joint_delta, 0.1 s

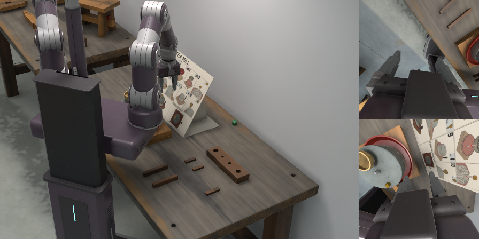R joints -7 4 36 104 5 32 -39, 400 -139 217, 7 5 -100, 67 -75 0, 52. L joints 35 1 26 116 0 37 -35, 302 358 244, 0 0 -100, 0 -100 0, 94. Torso joints 757. Base. Camera -1483 -906 1395, 78 29 -55, 36 -93 0

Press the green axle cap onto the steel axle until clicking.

R591474518536510470469496 L499500500500499499501500 B500500500
